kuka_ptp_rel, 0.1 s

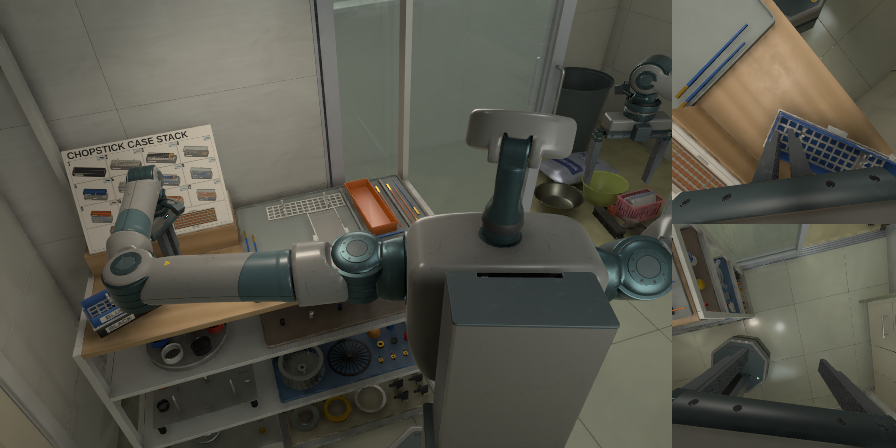R joints 133 65 -112 117 -66 98 -130, 469 -377 278, 0 0 -100, 0 -100 0, 128. L joints 101 99 -96 85 -92 95 -116, 358 776 101, -1 -1 -100, -97 23 1, 14. Torso joints 649. Base. Camera -570 186 951, 78 11 -61, 8 -99 -7

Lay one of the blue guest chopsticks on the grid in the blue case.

L: PTP_REL {A1 -0.71, A2 -0.42, A3 0.41, A4 1.57, A5 0.27, A6 -0.25, A7 11.56}
